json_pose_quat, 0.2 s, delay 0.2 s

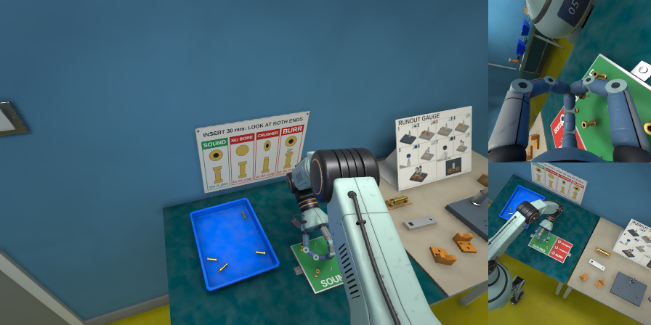R 325 -160 79, -91 4 -42, 42 -4 -91, 5, tips 0 -10 132, 9 5 132, -9 5 131. Base. Camera 55 184 732, 74 -24 -63, -31 -95 0
{"arm": {"position": [0.325, -0.160, 0.079], "rotation": [0.387, -0.614, -0.576, 0.375], "gripper": 0.005, "thumb": [0.000, -0.010, 0.132], "index": [0.009, 0.005, 0.132], "middle": [-0.009, 0.005, 0.131]}, "base": [0.000, 0.000, 0.000]}

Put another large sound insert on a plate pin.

{"arm": {"position": [0.306, -0.179, 0.057], "rotation": [0.424, -0.580, -0.563, 0.408], "gripper": 0.000, "thumb": [0.000, -0.005, 0.128], "index": [0.002, 0.001, 0.127], "middle": [-0.003, 0.002, 0.127]}}
